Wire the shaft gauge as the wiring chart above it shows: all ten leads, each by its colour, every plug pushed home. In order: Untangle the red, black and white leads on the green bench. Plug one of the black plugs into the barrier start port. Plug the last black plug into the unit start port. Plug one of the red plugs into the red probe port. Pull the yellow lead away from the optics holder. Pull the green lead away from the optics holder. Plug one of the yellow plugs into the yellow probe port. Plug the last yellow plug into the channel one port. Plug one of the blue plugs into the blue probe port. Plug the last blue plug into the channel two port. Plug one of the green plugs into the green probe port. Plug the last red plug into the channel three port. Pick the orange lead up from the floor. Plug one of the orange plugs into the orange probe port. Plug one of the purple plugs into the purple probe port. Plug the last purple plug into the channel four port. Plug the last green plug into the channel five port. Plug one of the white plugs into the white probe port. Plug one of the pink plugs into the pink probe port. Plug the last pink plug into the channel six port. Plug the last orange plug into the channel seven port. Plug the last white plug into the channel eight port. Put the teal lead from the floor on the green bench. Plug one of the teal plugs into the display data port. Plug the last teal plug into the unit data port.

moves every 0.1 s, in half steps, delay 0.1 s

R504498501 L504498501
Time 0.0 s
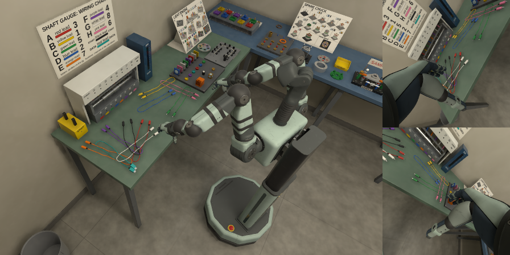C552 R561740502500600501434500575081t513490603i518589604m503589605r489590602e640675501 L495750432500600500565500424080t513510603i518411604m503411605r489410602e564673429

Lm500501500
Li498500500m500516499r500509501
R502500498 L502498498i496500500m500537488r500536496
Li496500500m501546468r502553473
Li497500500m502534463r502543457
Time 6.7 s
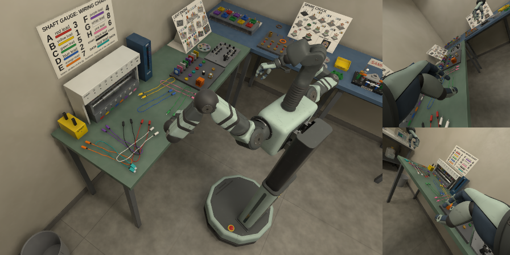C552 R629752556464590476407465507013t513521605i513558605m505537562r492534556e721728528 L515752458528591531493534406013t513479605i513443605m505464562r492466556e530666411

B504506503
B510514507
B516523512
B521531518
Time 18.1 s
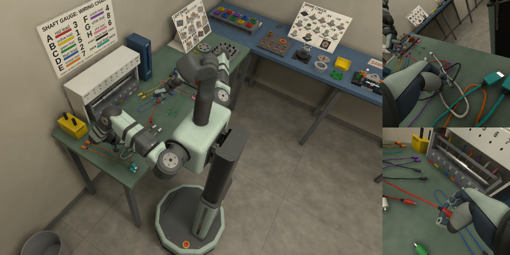C552 R473791526488593466405500532004t515526591i516546592m506538553r492536547e561707536 L442802441518597481429500430000t511464605i514457605m505462553r492464547e439700414

R528484532502506498500
R519490520502504498500
hold
hold
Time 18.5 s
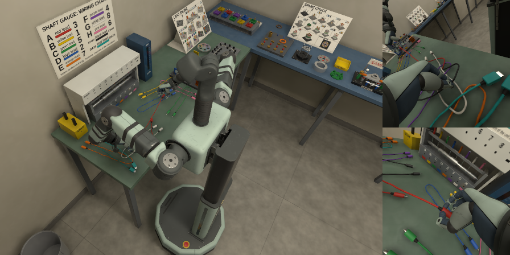C552 R478788534487594468407500536004t515526591i516546592m506538553r492536547e569709534 L442802441518597481429500430000t511463605i514457605m505462553r492464547e439700414

hold
hold
hold
hold
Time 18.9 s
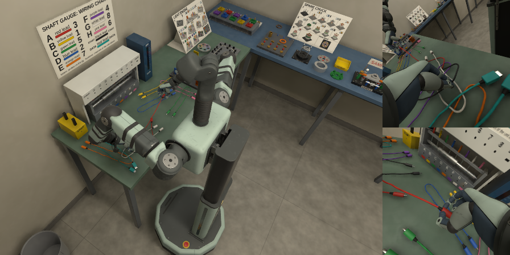C552 R478788534487594468407500537004t515526591i516546592m506538553r492536547e569709534 L442802441518597481429500430000t511463605i514457605m505462553r492464547e439700414

hold
R511492508502500500500
R520488520504500499500
R530484534504502499500
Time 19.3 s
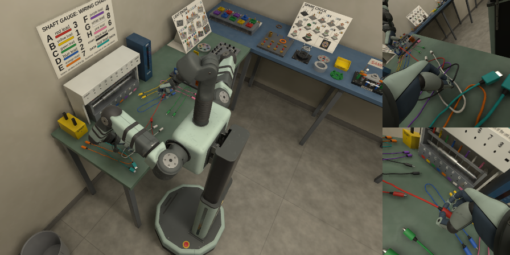C552 R479788535488594468407500537004t515526591i516546592m506538553r492536547e570709534 L442802441518597481429500430000t511463605i514457605m505462553r492464547e439700414

R536482544507502497500
R541480549507502497500
R541480551507502495500
R541480549507502495500
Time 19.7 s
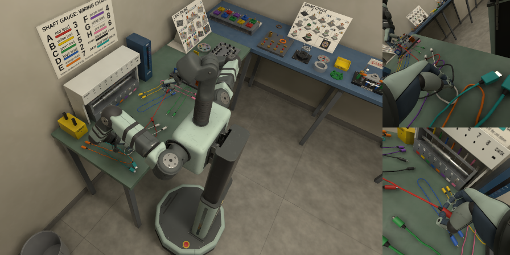C552 R487784545488595473408500538004t515526591i516546592m506538553r492536547e579714531 L442802441518597481429500430000t511463605i514457605m505462553r492464547e439700414

R541478549507502497500
R543478549507502497500
R543478551507504495500
R543480551507504495500
